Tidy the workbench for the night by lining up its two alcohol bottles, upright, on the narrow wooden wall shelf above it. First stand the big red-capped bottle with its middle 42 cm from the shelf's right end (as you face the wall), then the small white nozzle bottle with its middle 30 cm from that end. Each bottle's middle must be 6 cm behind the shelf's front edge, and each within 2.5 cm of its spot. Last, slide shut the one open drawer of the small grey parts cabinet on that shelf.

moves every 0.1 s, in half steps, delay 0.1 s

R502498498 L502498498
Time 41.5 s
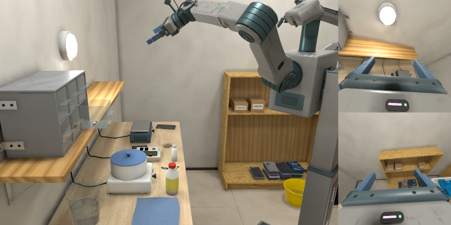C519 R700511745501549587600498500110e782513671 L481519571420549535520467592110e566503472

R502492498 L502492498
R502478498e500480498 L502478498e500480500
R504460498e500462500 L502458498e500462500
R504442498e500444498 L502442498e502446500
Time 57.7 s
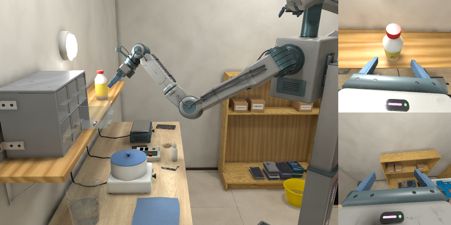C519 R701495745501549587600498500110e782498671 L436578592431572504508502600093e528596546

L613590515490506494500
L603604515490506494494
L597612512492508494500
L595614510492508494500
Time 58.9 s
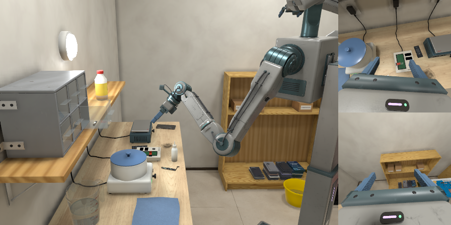C519 R701496745501549587600498500110e782498671 L485627595434575505521512597084e564630529

L608596491508512500500
L604600491510512498500
L600602491510512496500
L596598490510512496500
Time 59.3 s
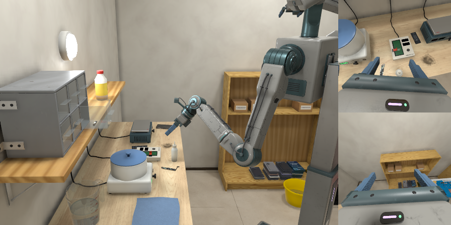C519 R701496745501549587600498500110e782497671 L503643594435574513528507596084e584637520

L586586488510510496500
L574572489508508496500
L556550489506506496500
L538534492504504498500
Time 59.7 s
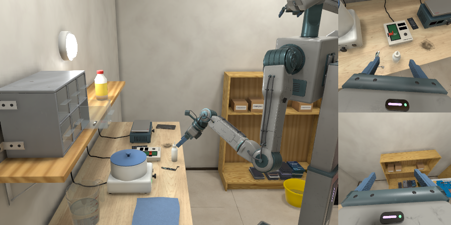C519 R701496745501549587600498500110e782497671 L518658593438575521533502594084e605639512

L520518495
hold
hold
hold
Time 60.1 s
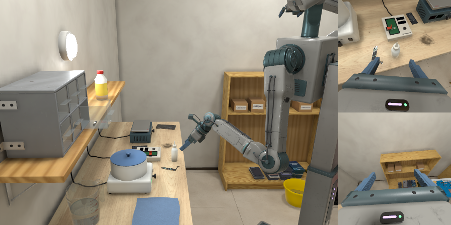C519 R701496745501549587600498500110e782497671 L520661592438575522534501594084e609639511

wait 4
L498498498
hold
hold
hold
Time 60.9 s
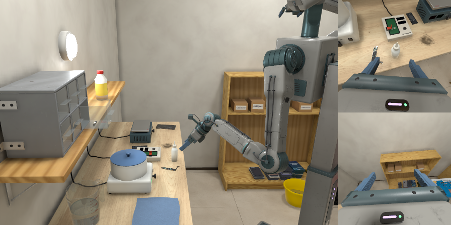C519 R701496745501549587600498500110e782497671 L520661593438575522534501594084e608639511

L486514503
L472530509
L453550516
L441560521502500500471
L435566523
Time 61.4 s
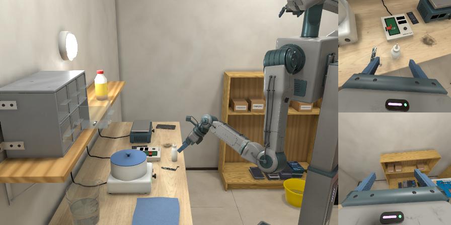C519 R701496745501549587600498500110e782497671 L515666594438575522534501594084e605640514

L437562521
L449550516
L464536512
L480520507
